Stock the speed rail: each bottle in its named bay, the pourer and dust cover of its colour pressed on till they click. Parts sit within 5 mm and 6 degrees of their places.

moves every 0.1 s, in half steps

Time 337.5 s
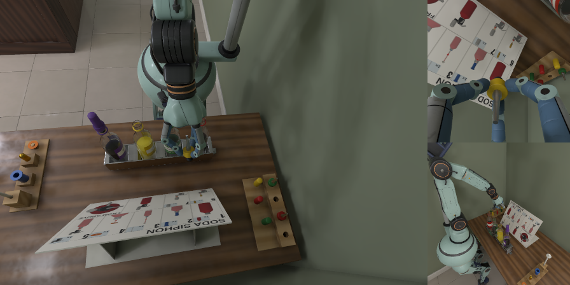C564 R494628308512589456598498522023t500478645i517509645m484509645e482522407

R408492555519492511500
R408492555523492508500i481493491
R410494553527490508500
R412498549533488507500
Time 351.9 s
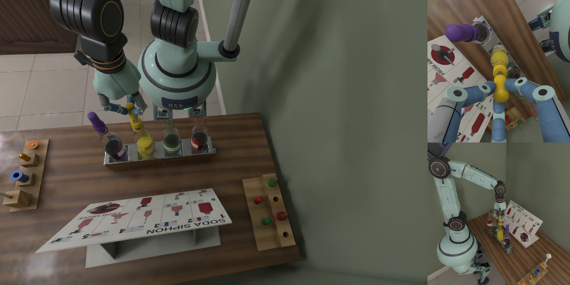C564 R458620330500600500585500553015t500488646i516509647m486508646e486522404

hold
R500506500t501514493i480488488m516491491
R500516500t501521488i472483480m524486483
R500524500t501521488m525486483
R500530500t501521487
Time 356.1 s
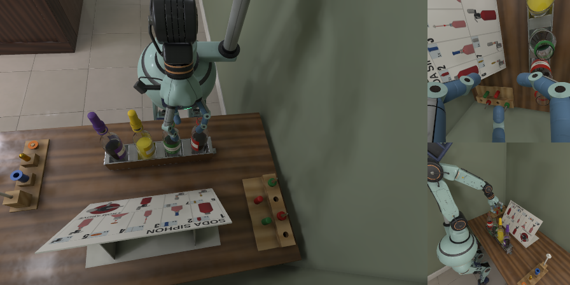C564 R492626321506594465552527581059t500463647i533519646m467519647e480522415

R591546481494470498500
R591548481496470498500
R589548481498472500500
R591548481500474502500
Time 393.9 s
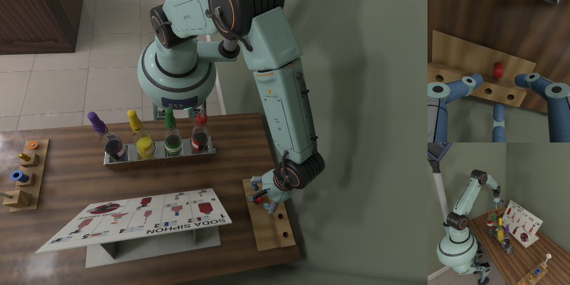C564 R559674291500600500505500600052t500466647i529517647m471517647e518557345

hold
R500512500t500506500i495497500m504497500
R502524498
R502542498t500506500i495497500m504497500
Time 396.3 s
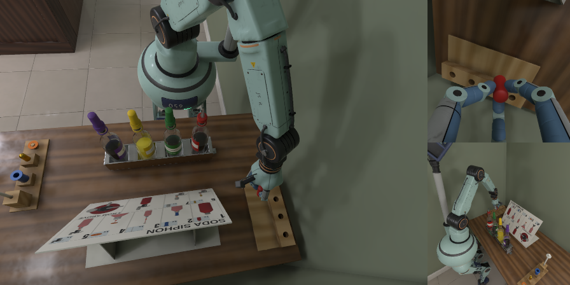C564 R554669295514597479510520598015t500487647i514510647m486508646e512546352

R454410534481504487500
R453412536483504489500
R451414540485504491500t500511495i484489491m512493494
R449416542487504493500t500512494i483488490m514493493
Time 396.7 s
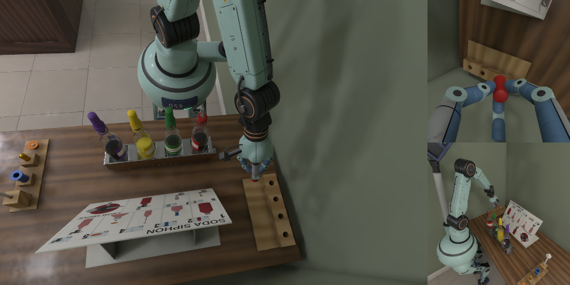C564 R545652301521592467514530594015t500487647i514510647m486508646e497531371

R447420544490504495500t500514493i481487488m515492491
R444424549494504496500
R442428551498506500500i482487489
R442430551502506502500m515492492
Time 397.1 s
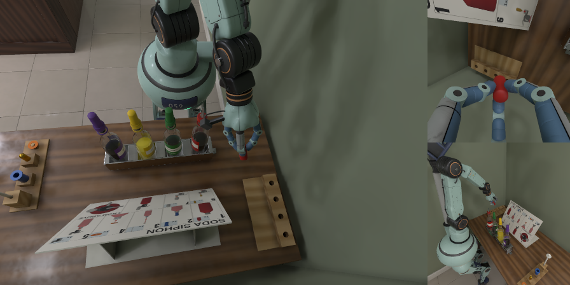C564 R531633313522589461519536591014t500487647i514509647m486508646e483523394

R440432553508506505500
R438434555515506509500
R436438555523506512500
R436444555529506516500
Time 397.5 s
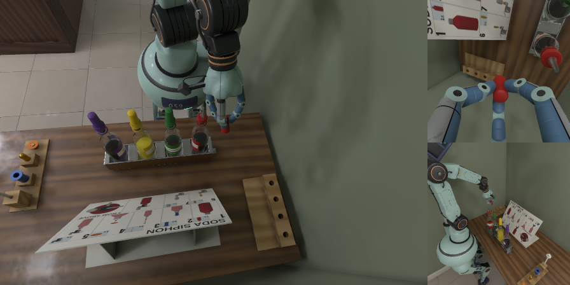C564 R517619326514595471522526594014t500487647i514509647m486508646e473522414

R444456551533504515500
R451470544533504515500
R462482533531504516500
R474490522527502514500
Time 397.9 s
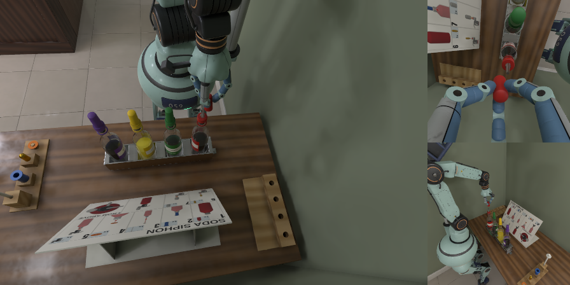C564 R507613336504600492523507597014t500487647i514509647m486508646e473523418

R483496513519502509500
R491500507512500505500t501512495i484489491m512494494
R496502504t501510496i486490492m510495495
R500502500502500502500
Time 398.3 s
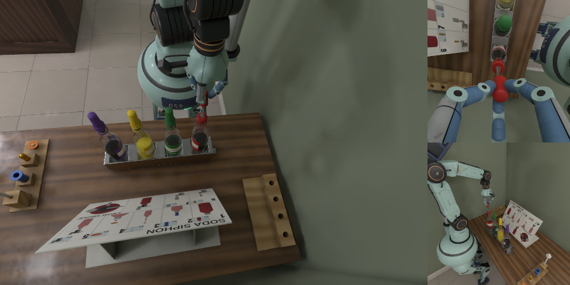C564 R505613338500600500523500597015t500487647i514509647m486508646e475522415

Rt501510495
Rt501510495
hold
R500506498
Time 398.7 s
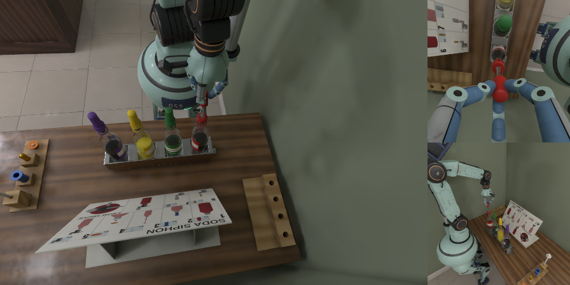C564 R505613337500600500523500597015t500487647i514509647m486508646e475522414

R498514494
R498522494
R500526498
R500524500
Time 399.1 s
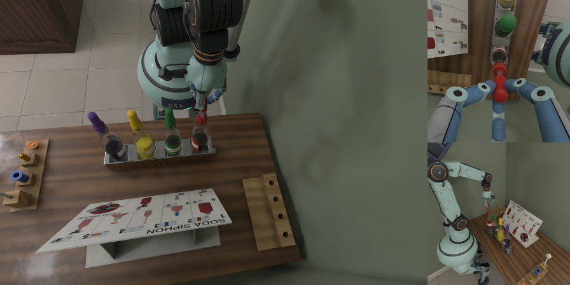C564 R504618337500600500523500597015t500487647i514509647m486508646e476522412

R500518500
R500510500
R500504500
hold
hold
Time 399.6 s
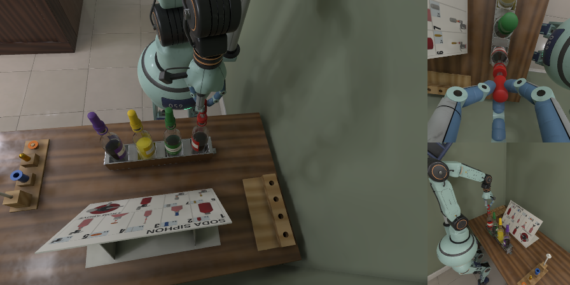C564 R504620337500600500523500597015t500487647i514509647m486508646e477522411

R500506500t501513494i483488490m513494494
R500514500t501519489i475483482m521489487
R500524500t501523487i471481478m525486483
R500530500t501523486i470481477
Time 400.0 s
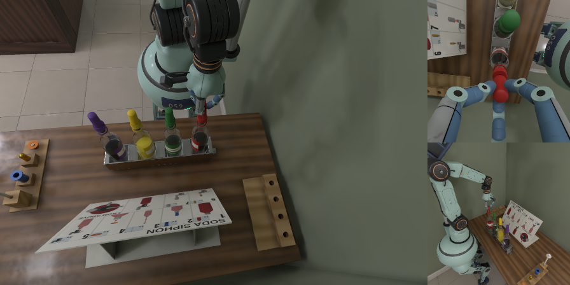C564 R504624337500600500523500597013t500488647i514509647m487507646e477522410

R500528500t501522487
R500524500t501522487
R500522500t501522487
R500524500t501523486i469480476m526486482
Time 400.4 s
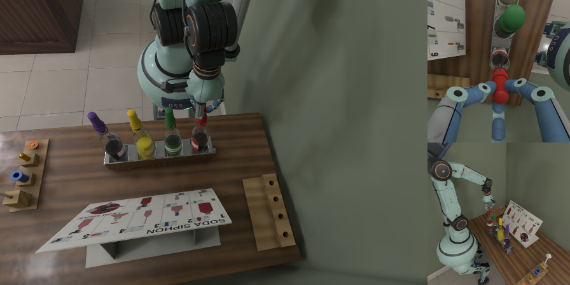C564 R504628336500600500523500597013t500488646i514509647m487507645e478522407

R500528500t500526483i467480474m530483477
R498532502t500528481i464478470m533482473
R498532500t500529480i463477468m534481471
hold
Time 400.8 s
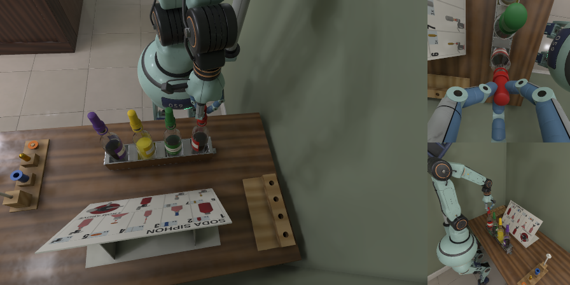C564 R505628336500600500523500597012t500490645i513511646m487507645e478522407

R498524502m534481472
R498518502
R498508502
R498498502
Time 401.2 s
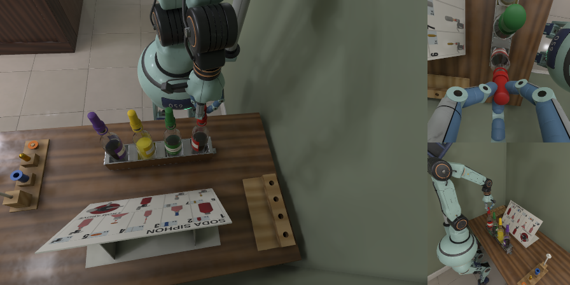C564 R504628336500600500523500597013t500489645i513511646m486507645e478522407

R498494502
R500490500
Rt500526483i466477472m532483475
Rt500528481i464475468m535482471
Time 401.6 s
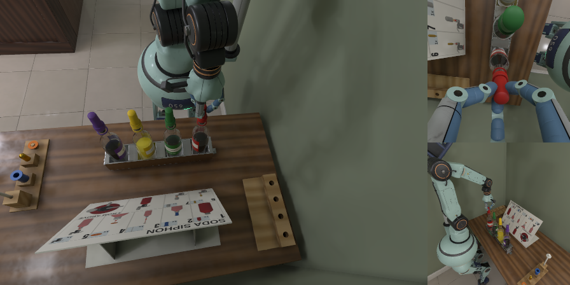C564 R504627337500600500523500597013t500489645i512512646m486506645e478522408

Rt500528480
hold
Rt500522486i472480478m529487480
Rt500508496i489492495m511495495
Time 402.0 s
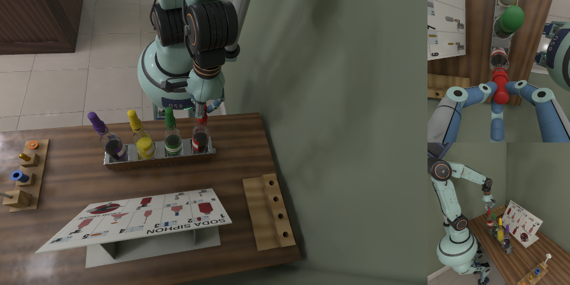C564 R504627336500600500523500597013t500489646i512512647m485506646e478522408

Rt500499500i501500500m499500500
R500488500t500497500i502501500m498501500
R500476500t500496499i504502499m497502499
R498462502t500481500i515506499m486510500
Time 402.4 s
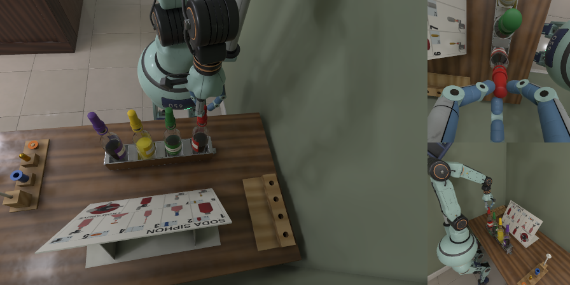C564 R504623336500600500523500597022t500484646i516514647m482508646e477522409

R498450502498500498500t500467499i524511499m474518499
R500444502488500495500t500470500i524511500m477516500
R500442502479502492500t500483500i516507500m487509500
R498440504473502490500t500495501
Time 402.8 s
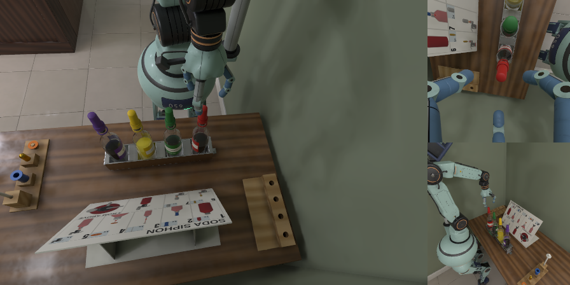C564 R504611336504599489524510597080t500452646i541524647m458524646e473523420

R498440504469502488500
R498440504469500488500i501500500
R498442502469500488500
R500444502469502488500
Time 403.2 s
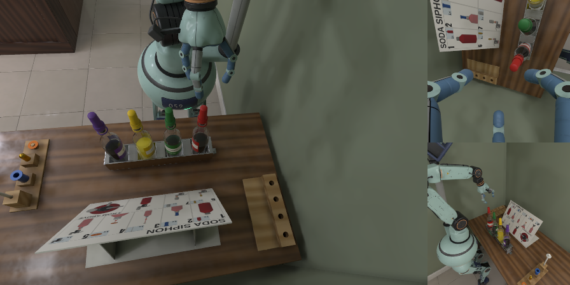C564 R504599336512594468526528592081t500451647i542525647m458524646e467528438

R500446504469502488500
R498454502473500490500
R498464502479500492500
R500474500486500495500
